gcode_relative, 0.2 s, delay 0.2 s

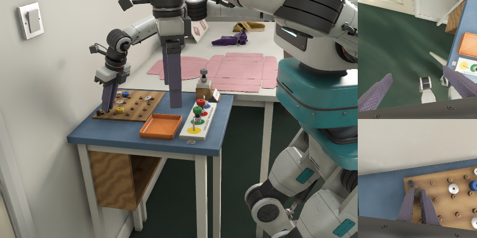R 679 -272 40, 27 -21 -94, -61 -79 -1, 15. L 481 166 258, 0 0 -100, 0 -100 0, 128. Base. Camera 544 917 561, -9 -89 -45, -99 12 -4

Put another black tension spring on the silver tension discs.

T1 G91 G1 X-38.5 Y3.1 Z12.4 A0.0 B0.3 C-4.5 S12.4
